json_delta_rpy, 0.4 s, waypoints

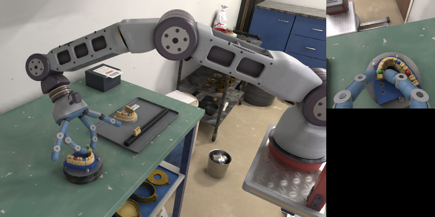R 787 361 88, -72 11 -69, 18 98 -3, 126, tips 18 -103 129, 18 103 128, -18 12 147, -18 -13 148. Camera 346 789 588, 39 -76 -52, -86 -51 9

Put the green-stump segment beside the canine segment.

{"arm": {"position": {"x": 0.1, "y": 0.2, "z": -6.4}, "index": {"index_x": 0.0, "index_y": 0.0, "index_z": -0.5}, "middle": {"middle_x": 0.0, "middle_y": -13.3, "middle_z": -5.5}, "ring": {"ring_x": 0.0, "ring_y": 12.0, "ring_z": -4.7}}}
